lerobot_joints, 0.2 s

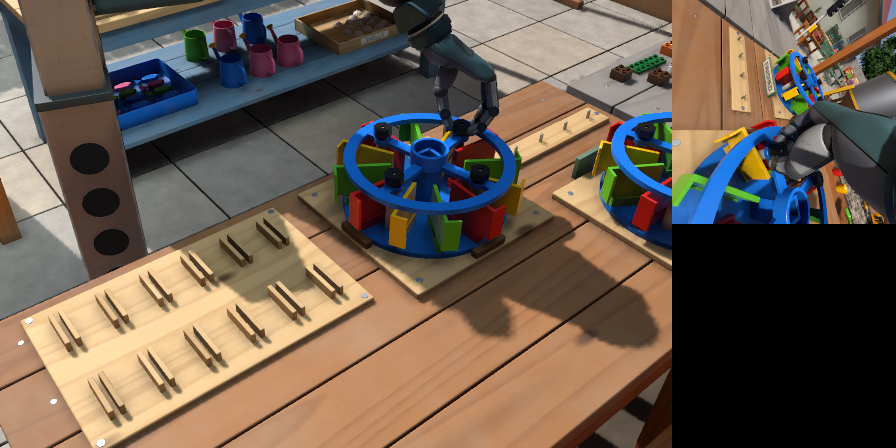R joints 44 45 116 -19 -21, 447 -372 106, -11 -19 -98, 89 -46 0, 18, tips 15 29 124, 22 63 125, 4 62 125. Torso joints 724. Base. Camera -47 -1188 680, 26 73 -64, 94 -33 0
{"j1.pos": 44.1, "j2.pos": 44.7, "j3.pos": 115.6, "j4.pos": -19.0, "j5.pos": -20.7, "grip.pos": 19, "thumb_x.pos": 14.8, "thumb_y.pos": 29.2, "thumb_z.pos": 123.7, "index_x.pos": 21.8, "index_y.pos": 63.2, "index_z.pos": 125.2, "middle_x.pos": 4.1, "middle_y.pos": 62.0, "middle_z.pos": 124.9, "t1.pos": 723.8, "forward.pos": 0.0, "left.pos": 0.0, "turn_left.pos": 0.0}

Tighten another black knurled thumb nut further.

{"j1.pos": 44.2, "j2.pos": 44.7, "j3.pos": 115.5, "j4.pos": -18.8, "j5.pos": -19.3, "grip.pos": 4, "thumb_x.pos": 19.3, "thumb_y.pos": 63.2, "thumb_z.pos": 109.2, "index_x.pos": 19.7, "index_y.pos": 38.3, "index_z.pos": 115.2, "middle_x.pos": 4.6, "middle_y.pos": 50.1, "middle_z.pos": 119.4, "t1.pos": 723.8, "forward.pos": 0.0, "left.pos": 0.0, "turn_left.pos": 0.0}
